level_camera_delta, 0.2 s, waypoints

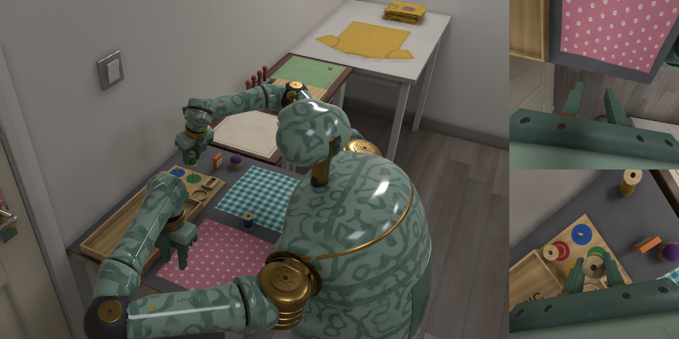R -192 913 1266, -20 95 24, 77 0 64, 30. L -179 872 795, 0 100 -1, 89 -1 -46, 36. Base. Camera 1004, 1 60 80, 100 -1 0

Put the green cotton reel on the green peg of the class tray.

R501524499500500500470 L500501501500500500500 B500500500
